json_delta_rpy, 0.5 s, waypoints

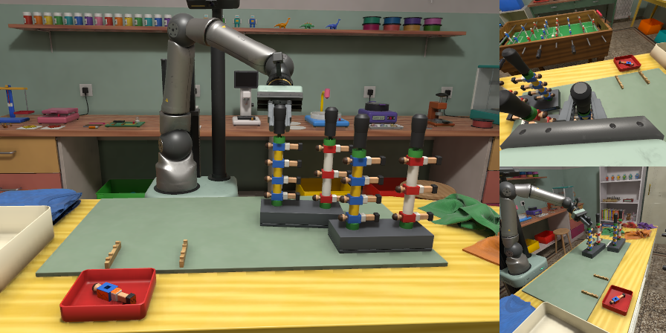R 487 306 250, 81 -9 -57, -11 -99 0, 26. Base. Camera 1364 186 393, -96 6 -27, 6 100 1

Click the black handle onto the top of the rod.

{"arm": {"position": {"x": -0.4, "y": 0.1, "z": 2.3}, "rotation": {"roll": 0.0, "pitch": 0.1, "yaw": 0.0}, "grip": 0.00}, "base": {"forward": 0.0, "left": 0.1, "turn_left": 0.0}}
